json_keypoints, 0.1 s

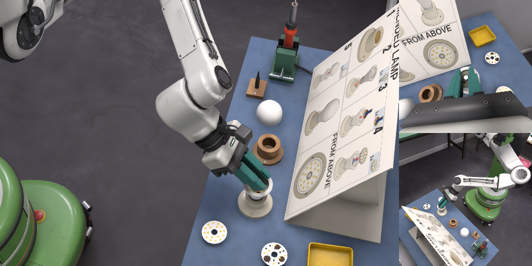R 733 89 95, 72 -6 -69, -9 -100 0, 17. Camera 823 -537 1126, -19 55 -82, 95 32 0
{"arm": {"points": [647.0, 96.2, 177.9, 734.6, 107.1, 94.7, 731.5, 70.3, 94.7]}}

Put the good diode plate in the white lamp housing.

{"arm": {"points": [646.6, 96.0, 184.4, 734.6, 110.6, 101.1, 730.7, 66.4, 101.1]}}
